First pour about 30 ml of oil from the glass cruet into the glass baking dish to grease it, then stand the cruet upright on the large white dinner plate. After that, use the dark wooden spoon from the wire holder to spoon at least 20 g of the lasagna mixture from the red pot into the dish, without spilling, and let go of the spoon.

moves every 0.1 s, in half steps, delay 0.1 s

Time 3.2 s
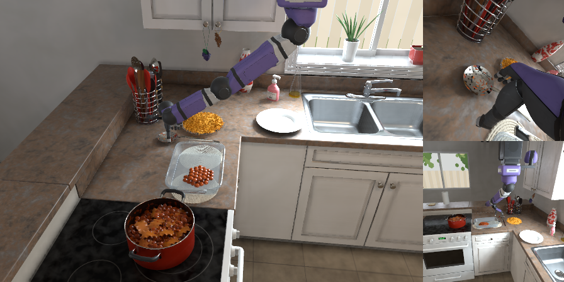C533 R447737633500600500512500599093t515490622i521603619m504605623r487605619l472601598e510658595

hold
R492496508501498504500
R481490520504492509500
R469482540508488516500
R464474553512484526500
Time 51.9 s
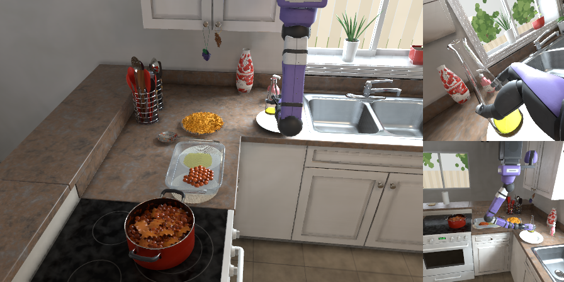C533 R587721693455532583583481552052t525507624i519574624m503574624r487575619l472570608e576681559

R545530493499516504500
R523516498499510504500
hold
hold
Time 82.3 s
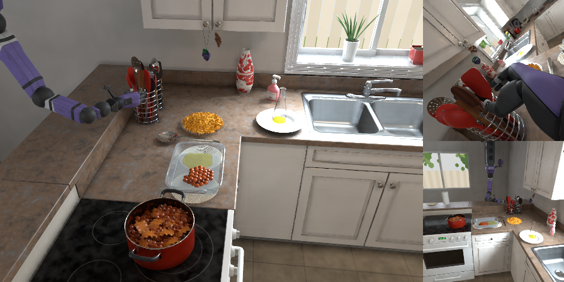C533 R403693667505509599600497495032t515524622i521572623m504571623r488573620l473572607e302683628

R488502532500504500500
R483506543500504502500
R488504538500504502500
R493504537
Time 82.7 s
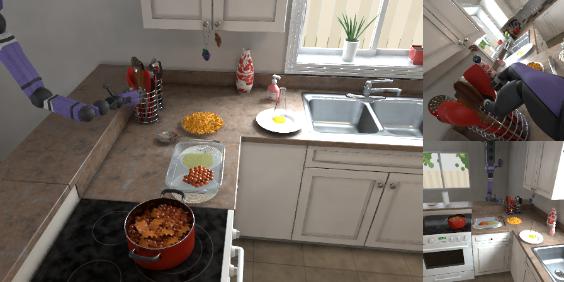C533 R402694672507510599600497493032t515524622i521572623m504571623r488573620l473572607e298686632

R496502534
R501502529
R501504529
R503504530
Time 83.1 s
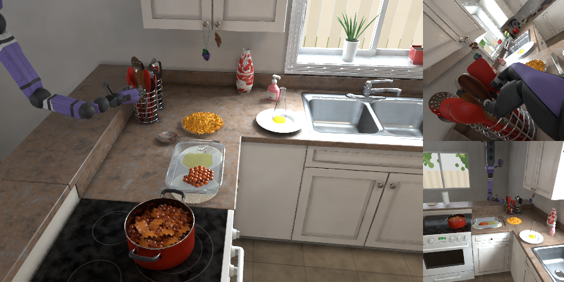C533 R401694679508510599600498492032t515524622i521572623m504571623r488573620l473572607e295688635

R501502529
R502502525
R502502523
R502502517
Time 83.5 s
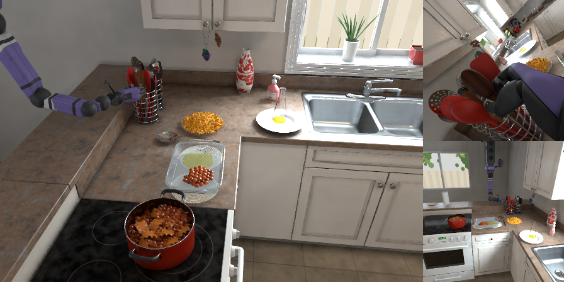C533 R401695684508510599600498492032t515524622i521572623m504571623r488573620l473572607e294688638

hold
hold
Rl499500501
hold
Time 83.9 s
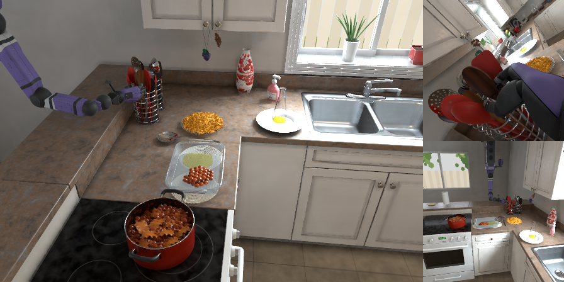C533 R401695687508510599600498492032t515524622i521572623m504571623r488573620l474572607e294688639

Rl498499500
Rl497502500
hold
hold
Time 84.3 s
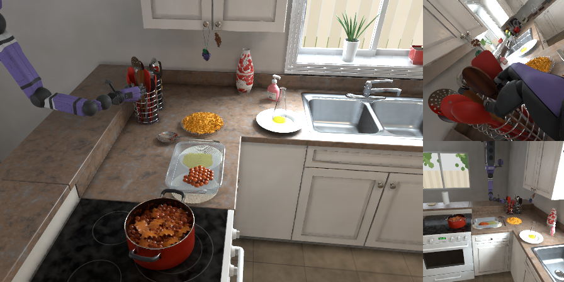C533 R401695687508510599600498492032t515524622i521572623m504571623r488573620l474572608e294688639

Rl497502500
Rl496502500
hold
hold
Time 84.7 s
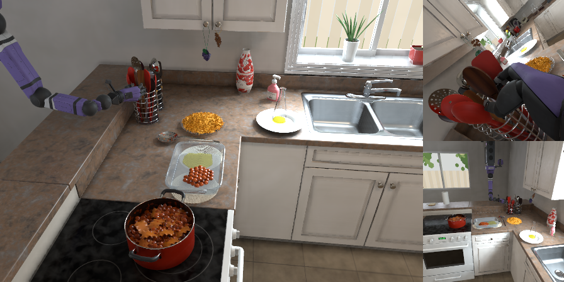C533 R401695687508510599600498492032t515524622i521572623m504571623r488573620l474573608e294688639

Rl496502500
Rt500501500i500496500m500499500r500498500l496499500
Rt500505500i500493500m500496500r500495500l498495500
Ri500493500r500495500l499494500
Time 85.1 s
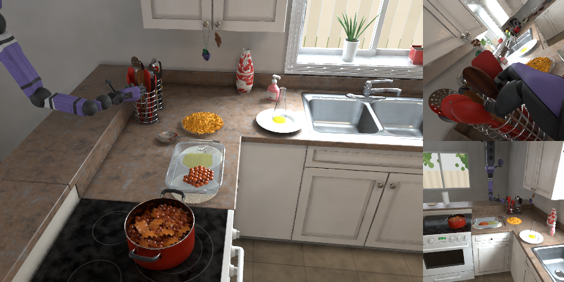C533 R401695687508510599600498492032t515524622i521571623m504571623r488572620l474573608e294688639

Rt500504500i500493499m500496500r500495500l499493500
Rt500504500i500493499m500496500r500495500l498494500
Rt500504500m500496500r500495500l498495500
Rt499504500m500496500r500495500l498495500
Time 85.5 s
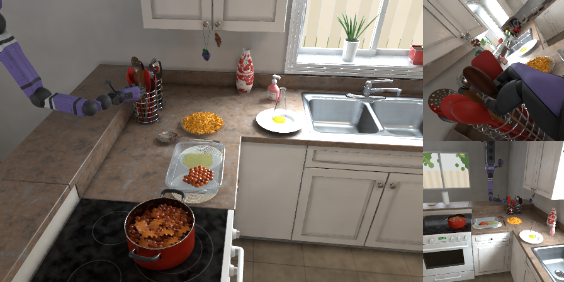C533 R401695687508510599600498492019t516530622i521562622m504566623r488565620l474566608e294688639

Rt499504500i500496499m500496500r500495500l498495500
Rt500504500i500496499m500496500r500495500l498496500
Rt500504500m500496500r500495500l498496500
Rt500504500m500495500r500495500l498496500
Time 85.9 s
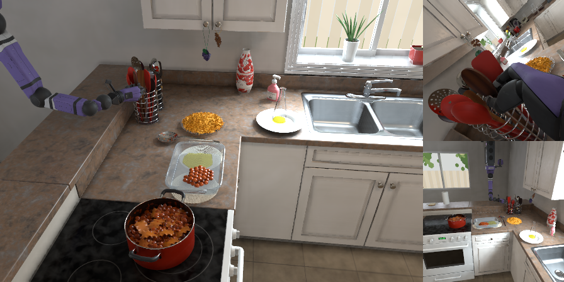C533 R401695687508510599600498492009t515535622i521557621m504561623r488559620l475561608e294688639

Rt500499500i500503501m500495500r500495500l498495500
Rt500499500m500495500r500496500l498495499
Rm500495500r500499500
Rt501511496i500496499m500499499r500498499
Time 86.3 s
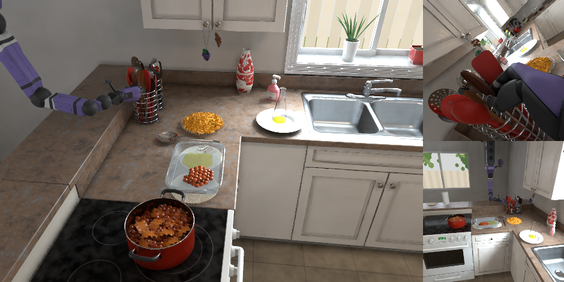C533 R401695687508510599600498492007t515535622i521558622m504555623r488554620l475556607e294688639

Rt503524489i500488496m500496497r500496498
Rt504529486i499485495m501494496r500495498
Rt503529485i499486495m501491495r501494497
Rt504531483i499483493m501490495r501493497l498499500
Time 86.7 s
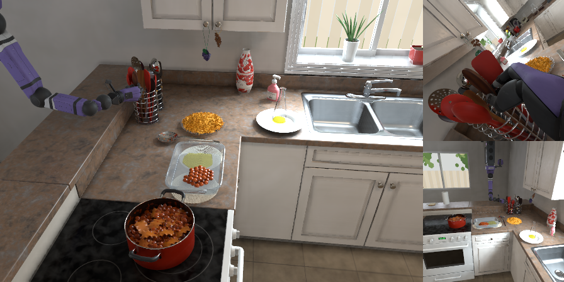C533 R401695687508510599600498492001t516539621i521556621m504554622r487553620l475554606e294688639

Rt504532481i499482493
Rr501494498
Rt502532481
Rt500526487i493490496m500494497r501495498
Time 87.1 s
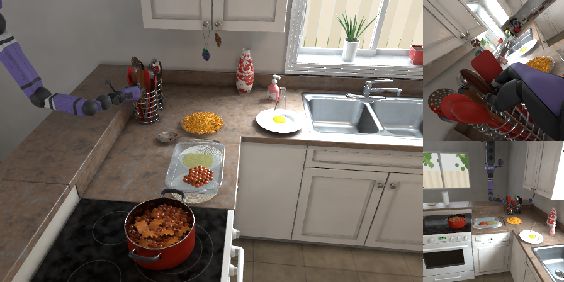C533 R401695687508510599600498492000t518538622i527553621m504553622r487553619l475553606e294688639

Rt500526487i493492497m500495497
Rl499500500
hold
Rt502528485i499487495m501494497
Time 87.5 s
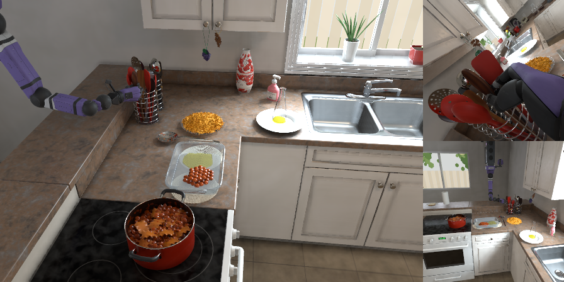C533 R401695687508510599600498492001t516538622i521555621m504553621r488552619l475553606e294688639

Rt501525488i499489496m500495498
Rt501526487i498488496
Rt502529484i498485494m500493496r501495498
Rt503532482i499483493m501492496
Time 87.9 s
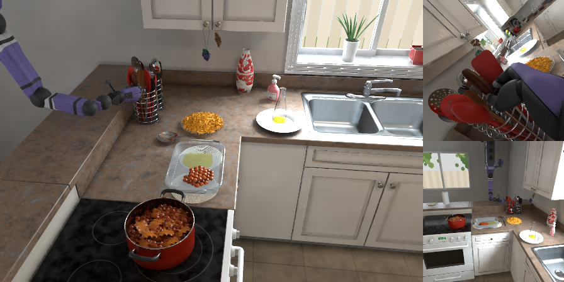C533 R401695687508510599600498492001t516539621i521555621m504553622r488552619l475553606e294688639

Rt503533481m501491496
hold
Ri499482493r500494497
hold
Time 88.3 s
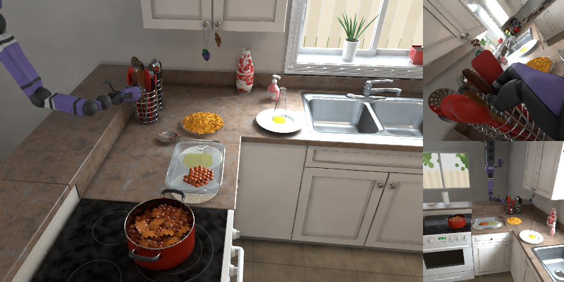C533 R401695687508510599600498492000t516539621i521555621m504553622r488552619l475553606e294688639

hold
R500498500i501484493l498501501
R499482498
R499464498
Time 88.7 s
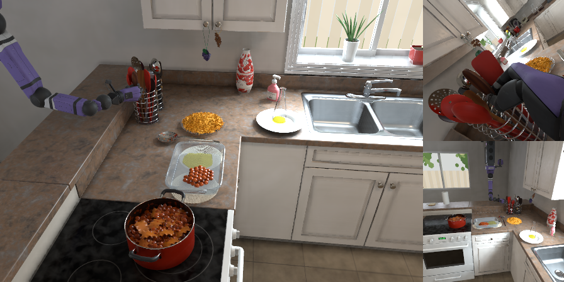C533 R401695687508510599600498492000t515539621i519555621m503553622r487552619l474552606e294688639

R499444496
R499432496t501526486i500487495m501494496r501496499
R500418492t500523489i500488496m501495497r501497499
R498412493
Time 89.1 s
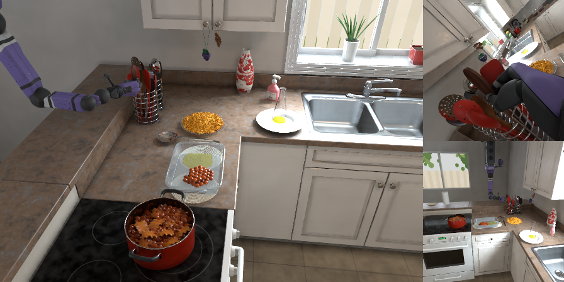C533 R401685686508510599600498492000t516539621i520556621m503553622r487551619l473554607e294688638

R498406491r501496498
R498406493t500526486i500486495m501493497
R498406491t501530483i500484493r501495498
R498408493t502533481i499482493m501492496
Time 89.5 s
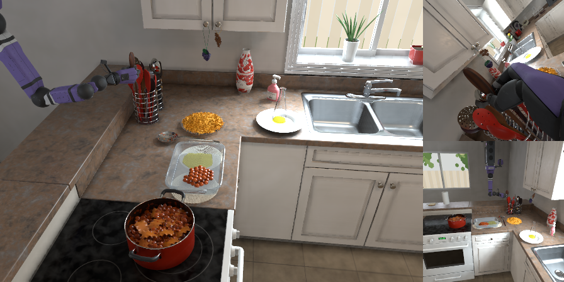C533 R400667685508510599600498492000t516539622i520555621m504553622r488551619l473554607e297687637

R498410491
R498414493r501494497
R500430494t501532482i493487494m500493496
R499448496t502534480r501492496
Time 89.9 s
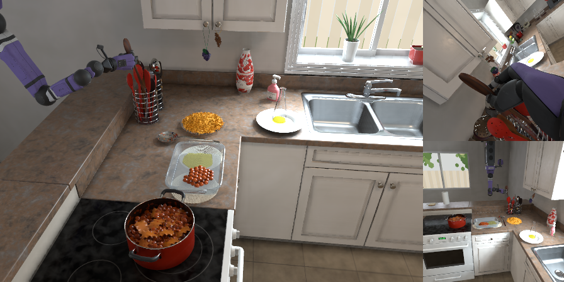C533 R400649683508510599600498492000t516537622i528552620m504553622r488554620l473554607e304683634

R499472498t503535479i493485493m501492496
Rt501527485i494486494m501494497r501494498
Rt500523489i497487495m501495498r501496498
Rr500498499
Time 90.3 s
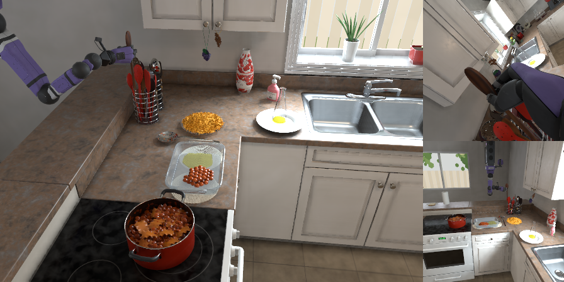C533 R400642682508510599600498492000t515539621i519556621m504553622r488551618l473554607e307681633

hold
hold
hold
hold
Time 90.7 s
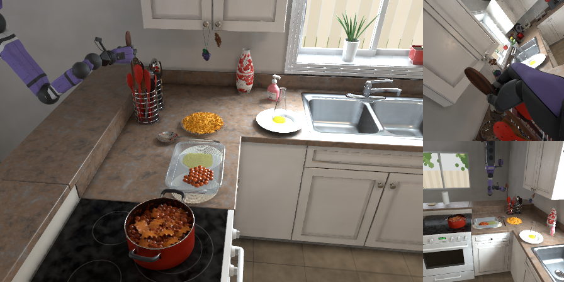C533 R400642683508509599600498492001t514539621i520556621m504553622r488552619l473554607e307681633

hold
hold
hold
hold
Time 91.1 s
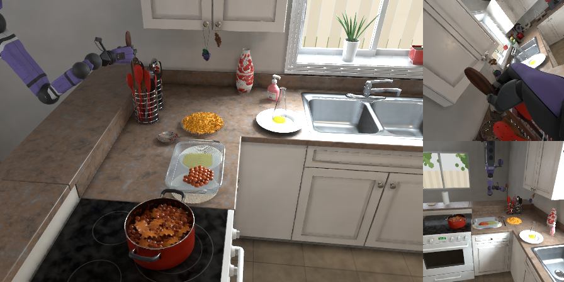C533 R400642683508509599600498492001t514539621i520556621m504553622r488552619l473554607e307681633

hold
hold
hold
hold
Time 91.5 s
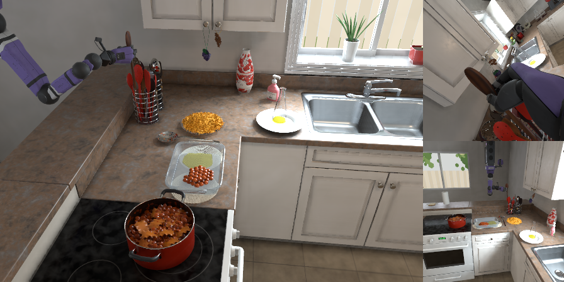C533 R400642683508509599600498492001t514539621i520556621m504553622r488552619l473554607e307681633

hold
hold
hold
Rt502522489
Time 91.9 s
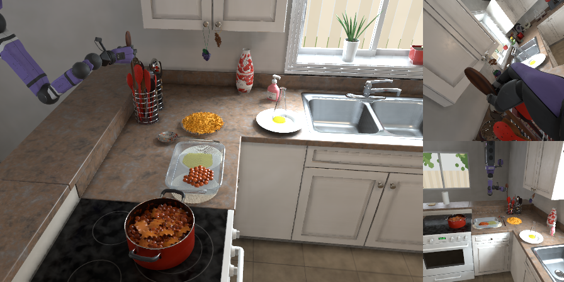C533 R400642683508509599600498492001t514539621i520556621m504553622r488552619l473554607e307681633

hold
hold
hold
hold
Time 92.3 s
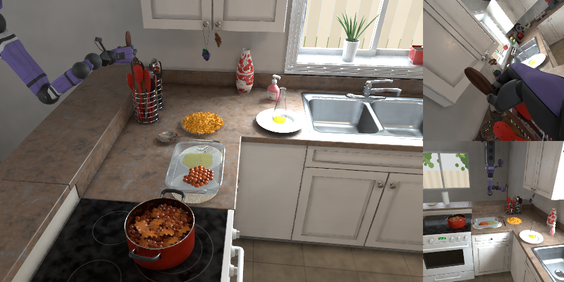C533 R400642683508509599600498492001t515539621i520556621m504553622r488552618l473554607e307681633

hold
hold
hold
hold
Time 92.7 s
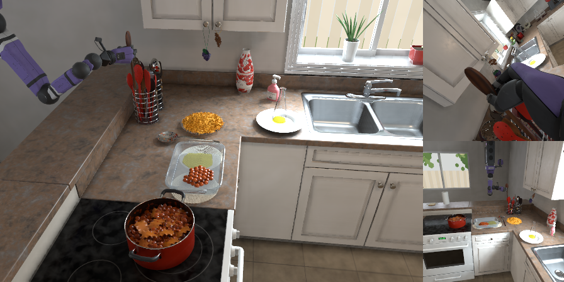C533 R400642683508509599600498492001t515539621i520556621m504553622r488552618l473554607e307681633

hold
hold
hold
hold
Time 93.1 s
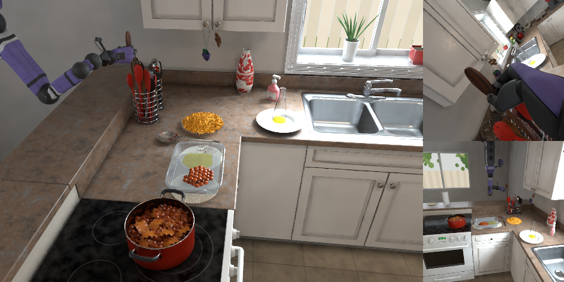C533 R400642683508509599600498492001t515539621i520556621m504553622r488552618l473554607e307681633

hold
hold
hold
hold
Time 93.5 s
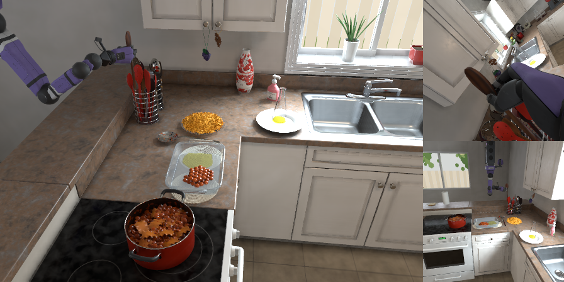C533 R400642683508509599600498492001t515539621i520556621m504553622r488552618l473554607e307681633

Ri500485495r501498499
hold
hold
hold
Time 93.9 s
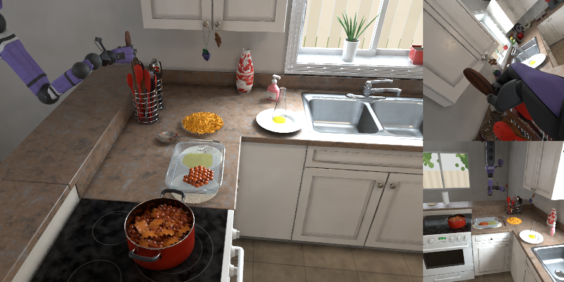C533 R400642683508509599600498492001t515538621i522555621m504553622r488553619l473554607e307681633

hold
hold
hold
hold
